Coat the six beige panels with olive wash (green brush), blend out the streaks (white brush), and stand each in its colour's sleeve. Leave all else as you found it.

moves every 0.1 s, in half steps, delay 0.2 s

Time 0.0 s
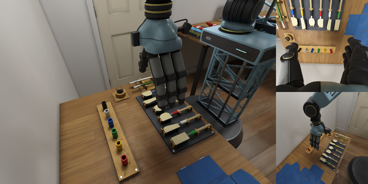C540 R510563337500600500539500408153t500408676i530590678m500590678r470590678e577433409

hold
Ri500503499r500503499
Ri500513494r500513494
Ri500520490r500520490
Ri500528483r500528483
Ri500521485r500521485
Ri500511491r500511491
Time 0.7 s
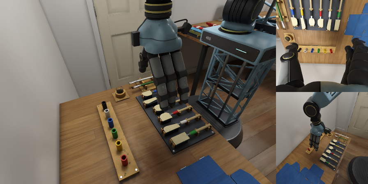C540 R510563337500600500539500408153t500408676i530606671m500590678r470606671e577433409

Ri500505496r500505496
hold
Ri500507494r500507494
R499502508t500504500m500497500
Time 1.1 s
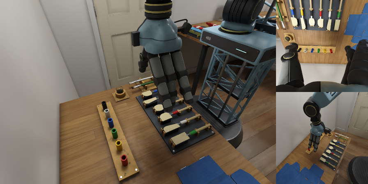C540 R510563337500600500539500408153t500407676i530619662m500590678r470619662e577433409

R500508519499500502500t500507500m500493500
R500512530497500503500t500510500m500490500
R502514537496500505500t500510499m500490499
R503516541t500509499m500490499
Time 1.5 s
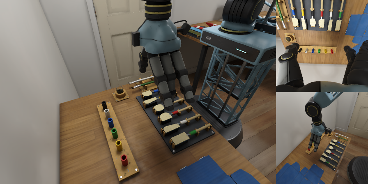C540 R510564340500600499539500408149t500413676i530625657m500584679r470625657e577433410

R501516540499500504500t500508500m500490500
R499518540496500505500t500507500m500490500
R500516542496500505500t500506500m500489500
R502516543498500506500t500507500m500489500
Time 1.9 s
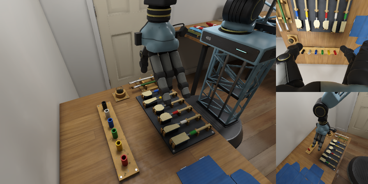C540 R510568348496600497538499408125t500424676i530625657m500571678r470625657e579430414

R501516540499500504500t500507500m500489500
R501518540497500503500t500508499m500489500
R501516540496500505500t500508500m500489500
R501516540498500506500t500509500m500488500
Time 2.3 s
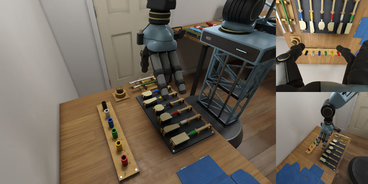C540 R510572357493600495539498408104t500431676i530625657m500558678r470625657e580428418

R501516540499500504500t500509500m500488500
R501518540499500504500t500509500m500488500
R501516540496500505500t500509500m500489500
R501516540496500505500t500509500m500489500
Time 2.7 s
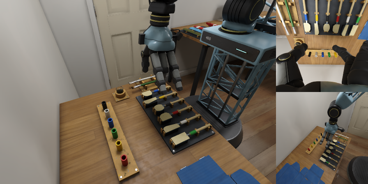C540 R511575365490599493539498408080t500441676i530625657m500544678r470625657e582427422

R501518540497500503500t500510500m500488500
R501518540499500504500t500511500m500488500
R501516540498500506500t500511500m500488500
R501516540498500506500t500512500m500495500
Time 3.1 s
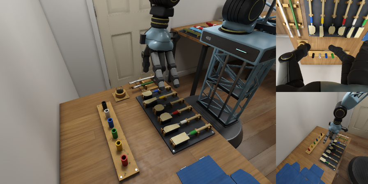C540 R511579374487599491539496408056t500451676i530625657m500530678r470625657e582426426

R501516540497500503500t500512500m500496500
R501518540497502503500t500512500m500498500
R501518540496500505500t500512500
R501516540498500506500t500505500
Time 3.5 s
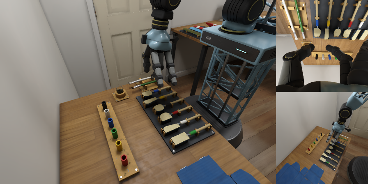C540 R511583382483598489539496408035t500464676i530625657m500522678r470625657e582425429

R501516540499500504500t500506498i500498501m500489497r500498501
R501516540497500503500t500502500i500499500m500499500r500499500
R501518540496500505500t500505500i500501499r500501499
R501518540t500506499i500500501m500496498r500500501
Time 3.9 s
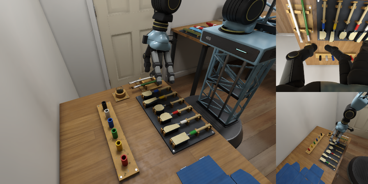C540 R511586391480597487539496408020t500473676i530623658m500516677r470623658e581424433

R502520539498500506500t500511496i500495505m500485494r500495505
R502522539496500505500t500501500i500499500m500503501r500499500
R502524537496500505500
R502528532496500505500i500505496r500505496
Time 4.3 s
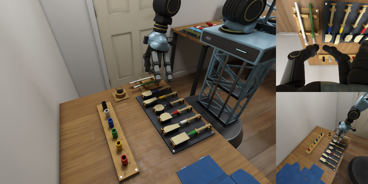C540 R511591399476596485539495408006t500481674i530621660m500509674r470621660e579425438

R502532526i500503497r500503497
R501530522499500504500
R501528517498500506500i500505496r500505496
R502528513496500505500i500505496r500505496
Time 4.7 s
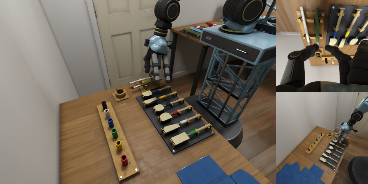C540 R511597406474595483539494408019t500478675i530620661m500520678r470620661e574427442

R501530511497502503500
R501532509499502504500i500503497r500503497
R501530504499500504500
R501528504499500504500
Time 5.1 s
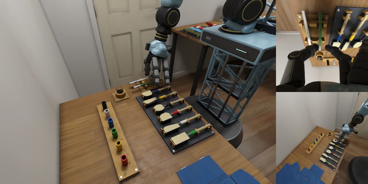C540 R511603408471594481539493408019t500477676i530624658m500520678r470624658e568430443

R501526504497500503500
R502520501
hold
hold
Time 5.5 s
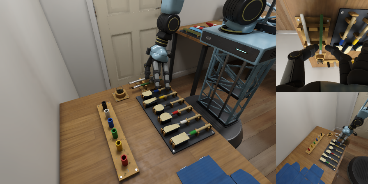C540 R511609409468593480539493408019t500477676i530625657m500520678r470625657e562434442

R500500500
R497512501
R494524500t500501500m500498500e473520497
R494530500t500504500m500495500e468524495
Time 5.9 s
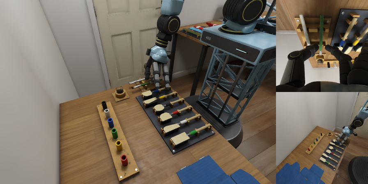C540 R511609409468593479539493408019t500477676i530625657m500520678r470625657e561435442

R496526501m500495500e472522495
R500516500t500504500m500495500e483514494
R500506500t500504500m500495500e494506498
Rt500504500m500495500
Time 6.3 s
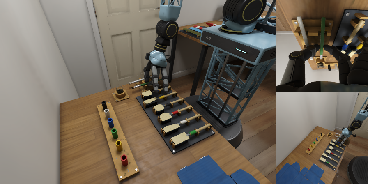C540 R510615409468593479539493408012t500481676i530625657m500516678r470625657e555439441

Rt500499500m500499499
Rt500507497i500497503m500486494r500497503
Rt500516492i500493506m500474486r500493506
Rt500523489i500493506m500467481r500493506
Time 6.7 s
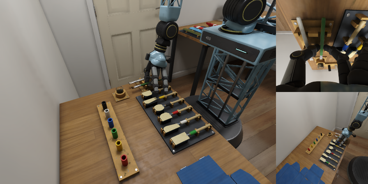C540 R510616409468593479539493408008t500482676i530625657m500513678r470625657e554440440

Ri500492506r500492506
R500498500i500492506r500492506
R500484500i500492506r500492506
R498470499501500498500i500492505r500492505
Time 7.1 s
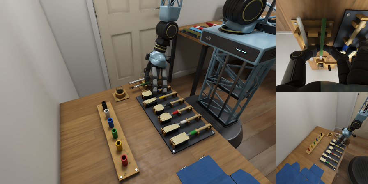C540 R510616409468593479539493408004t500484675i530616664m500511677r470616664e554440440

R491454497504500489500i500492505r500492505
R479448493508500477500i500492505r500492505
R470448490510500470500i500492505r500492505
R467452486512500466500
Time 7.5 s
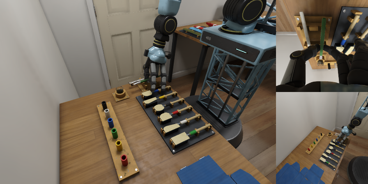C540 R509609409473594481538493408004t500484675i530606671m500511677r470606671e559436442

R463454485512502464500
R461456485512502464500e476516490
R459458484512500464500e465526484
R458462481512500464500e453536482
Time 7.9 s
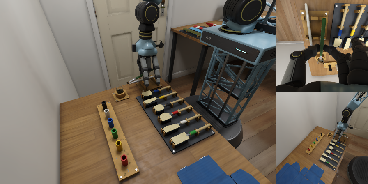C540 R503598406497599489536491407004t500484675i530600675m500511677r470600675e562434445

R455468483512502464500e443546483
R453476482512502464500e433556479
R451484481512500464500e426568475
R451490481512500464500e423578472
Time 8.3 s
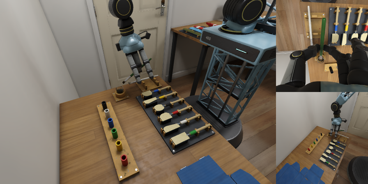C540 R494590402522597497533490406004t500484675i530599675m500511677r470599675e553440442

R451494481512502464500e423586472
R455496483511502468500e427586471
R464500488508500475500e447570476
R477502492505500485500
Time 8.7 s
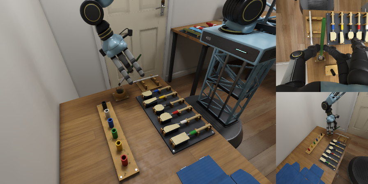C540 R485587399546588505530489405004t500484675i530599675m500511677r470599675e538455436

R491502495503500492500
hold
hold
hold
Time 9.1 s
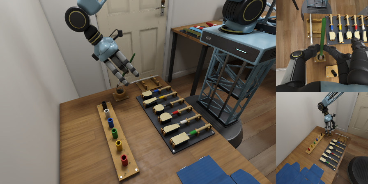C540 R481587397555583508529489405004t500484675i530599675m500511677r470599675e530466433

R501504496501502498500
R502512494504502495500
R502526494
R503538499
R502538501
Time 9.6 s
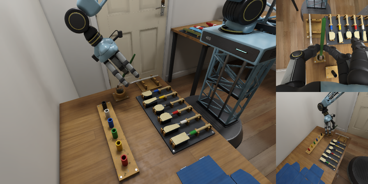C540 R481588397556582508528490405004t500484675i530599675m500511677r470599675e529468432

R500528500
R501516498
R500504500
R500486500
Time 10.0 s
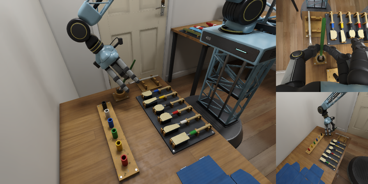C540 R481595396557582509528490405004t500484675i530599675m500511677r470599675e526472431

R500470500
R504456501
R506454500
R514466490
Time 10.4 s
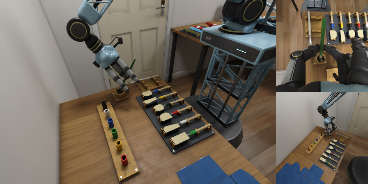C540 R481593396557582509528490405004t500484675i530599675m500511677r470599675e527471431

R524486474m500469483
R538494450
R554492430
R563492416
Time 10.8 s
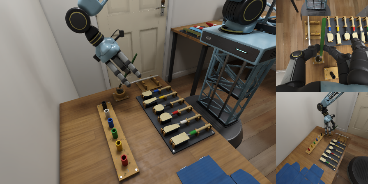C540 R484586394557582508528490405004t500484675i530599675m500511677r470599675e531466431

R566492413
R565496414
R567502415
R566508413
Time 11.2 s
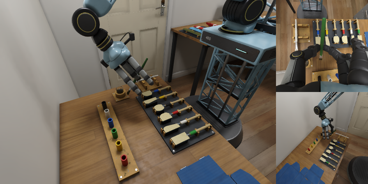C540 R496585377557582509528491405004t500484675i530599675m500511677r470599675e535462424

R566510413
R565510414
R565510414
R565510414
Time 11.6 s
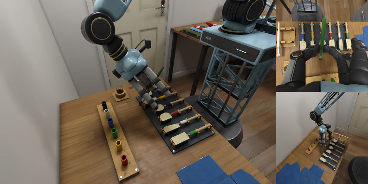C540 R510586359557582509528491405004t500484675i530599675m500511677r470599675e539461415

R565510414
R565510414e521506450
R565510414
R560514423
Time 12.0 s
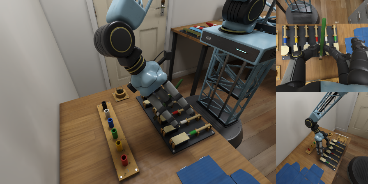C540 R524588341557582509528491405004t500484675i530599675m500511677r470599675e542462406

R550520435
R534526457
R523526476
R522516497
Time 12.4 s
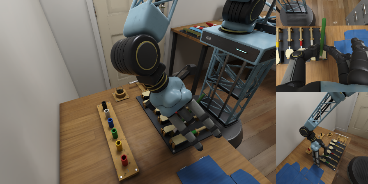C540 R537591324557582509529491405004t500484675i530599675m500511677r470599675e546465395

R530506510
R537500517
R537498517
R537498517
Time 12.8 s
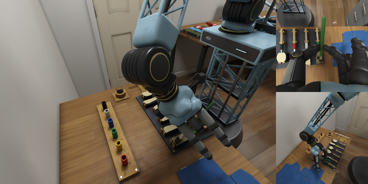C540 R542595322557582509528491405004t500484675i530599675m500511677r470599675e547466393

R534500518
R518500521
R497500522
R477498511
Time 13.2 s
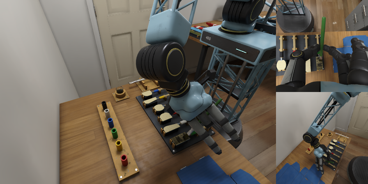C540 R550595326557582509528491405004t500484675i530599675m500511677r470599675e549461396

R468500495
R463502485
R462502483
R463500485
